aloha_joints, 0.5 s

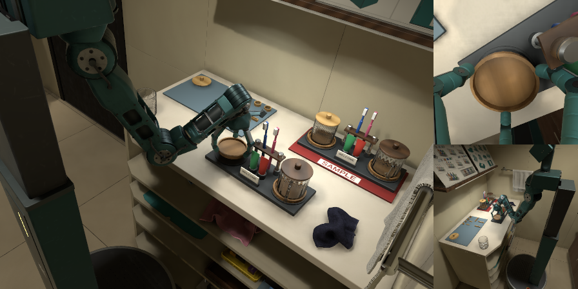R joints 28 20 112 37 -107 136, 464 -131 58, 0 0 -100, -82 -57 0, 97, tips 0 -59 153, 48 28 152, -49 28 152. Torso joints 665. Base. Camera -263 -728 821, 57 52 -63, 72 -69 8
[0.487, 0.348, 1.950, 0.644, -1.862, 2.378, 0.66, 0.000, -0.059, 0.153, 0.048, 0.028, 0.152, -0.049, 0.028, 0.152, 0.665, 0.000, 0.000, 0.000]

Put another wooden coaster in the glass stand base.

[0.484, 0.328, 1.933, 0.632, -1.829, 2.353, 0.56, 0.000, -0.045, 0.152, 0.031, 0.018, 0.150, -0.031, 0.018, 0.150, 0.665, 0.000, 0.000, 0.000]
